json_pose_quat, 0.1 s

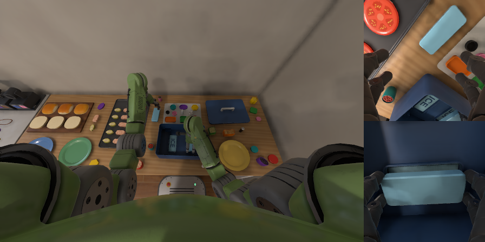R 377 -57 39, 1 -2 -100, 100 -6 1, 110, tips 19 -63 148, 18 63 147, -18 64 147, -18 -65 147. L 558 217 136, 0 0 -100, 59 -81 0, 99, tips 18 58 147, 18 -57 147, -18 -57 147, -18 57 147. Base. Head 0 60. Camera 100 1 806, 49 0 -87, 0 -100 0
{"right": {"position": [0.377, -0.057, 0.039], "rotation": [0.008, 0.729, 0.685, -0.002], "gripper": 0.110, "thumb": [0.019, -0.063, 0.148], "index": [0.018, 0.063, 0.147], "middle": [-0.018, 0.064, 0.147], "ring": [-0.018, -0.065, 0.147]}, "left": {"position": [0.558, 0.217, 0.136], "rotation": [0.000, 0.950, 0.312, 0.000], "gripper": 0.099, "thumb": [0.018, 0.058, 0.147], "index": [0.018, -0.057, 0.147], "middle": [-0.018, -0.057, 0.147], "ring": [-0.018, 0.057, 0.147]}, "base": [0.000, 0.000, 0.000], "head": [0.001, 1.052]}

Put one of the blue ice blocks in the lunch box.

{"right": {"position": [0.377, -0.052, 0.040], "rotation": [0.009, 0.730, 0.684, -0.004], "gripper": 0.096, "thumb": [0.019, -0.036, 0.149], "index": [0.018, 0.019, 0.147], "middle": [-0.018, 0.019, 0.147], "ring": [-0.018, -0.019, 0.147]}, "left": {"position": [0.558, 0.217, 0.137], "gripper": 0.100, "index": [0.018, -0.057, 0.146], "middle": [-0.018, -0.057, 0.146], "ring": [-0.018, 0.057, 0.146]}}
